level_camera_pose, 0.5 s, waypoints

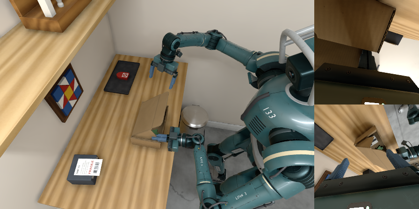R 16 676 668, -20 97 -16, 82 8 -57, 109. L -17 835 437, -98 11 16, -16 6 -99, 2. Base. Camera 934, 0 79 61, 100 0 0
R504669417480597484582508443109 L496709359402511516484506401002 B500500500

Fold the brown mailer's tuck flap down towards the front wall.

R496672399503600493595495470109 L496709359402512516484507401001
